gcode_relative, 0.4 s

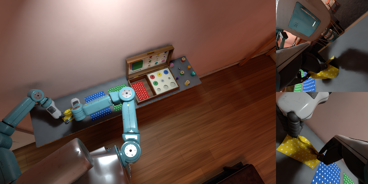R 490 -39 72, 2 0 -100, 100 8 2, 0, tips 16 39 123, 17 54 123, 7 45 63. L 480 71 71, 6 -20 -98, 95 32 0, 0, tips 15 -36 124, 17 -51 125, 6 -45 64. Base. Camera 80 -197 1136, 32 -23 -92, -40 -91 9

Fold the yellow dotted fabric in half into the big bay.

T1 G91 G1 X-2.3 Y-0.3 Z11.5
T2 G91 G1 X-0.1 Y0.2 Z12.7
T2 M100 (thumb) 0.2 -0.9 -0.1
